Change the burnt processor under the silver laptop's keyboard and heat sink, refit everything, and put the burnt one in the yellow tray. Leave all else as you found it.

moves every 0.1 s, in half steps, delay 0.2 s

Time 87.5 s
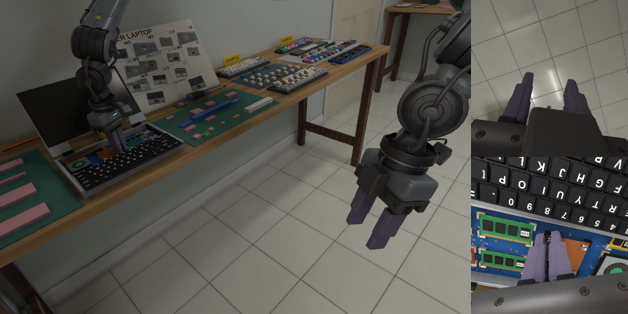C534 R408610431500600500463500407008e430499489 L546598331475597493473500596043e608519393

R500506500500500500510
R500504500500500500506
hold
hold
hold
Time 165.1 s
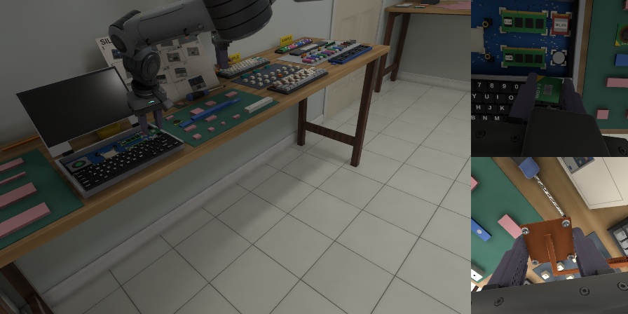C534 R481590550500600500470500595059e482491617 L429601442480595523574500568034e501516383

L427502473500400500500
L425500472500398500500
L429502473500398500500
L435504474498402500500
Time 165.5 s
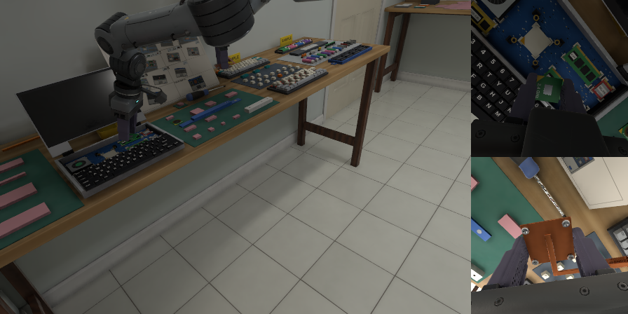C534 R481590550500600500470500595059e482491616 L412601435470595501504500600034e494520391

L452514480498418500500
L471522488500438500500
L487520492500462500500
L494510497498482500500
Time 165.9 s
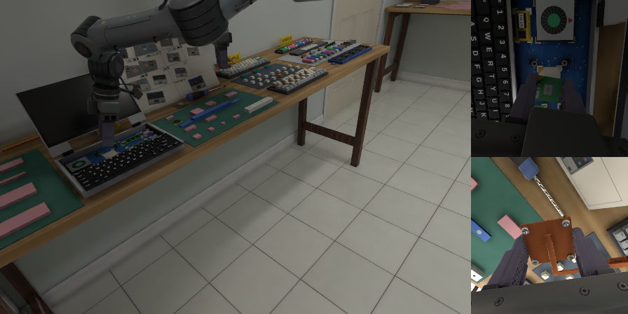C534 R480590550500600500470500595059e482491616 L400604430476595482440500580034e482522408

hold
L498500500
L500500500500500502500
hold
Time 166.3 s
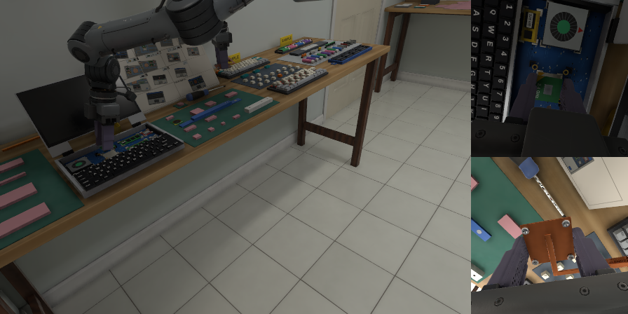C534 R480590550500600500470500595059e482491617 L399605429478595478430501571034e479523415

hold
hold
L498514500
L498524498
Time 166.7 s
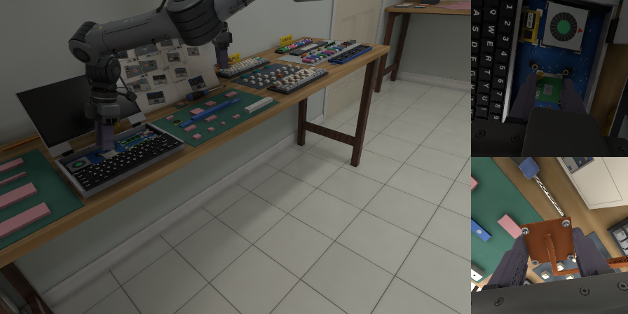C534 R481590550500600500470500595059e482491617 L399606429478595478430500571034e480523414

L500524500500498500500
L500518500
L498512500
L500506500
